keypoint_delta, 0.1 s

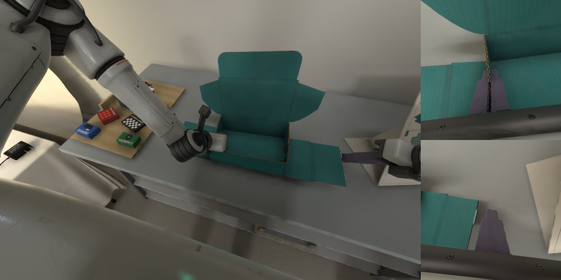R 434 440 271, -18 83 52, 91 34 -23, 0. L 33 467 390, 34 66 67, 93 -16 -32, 3. Base. Head 17 52. Camera 489, 0 79 62, 100 0 0

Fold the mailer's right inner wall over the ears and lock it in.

R501507505502492510502493511 L497509500494499503503497500 B500500500 E499500
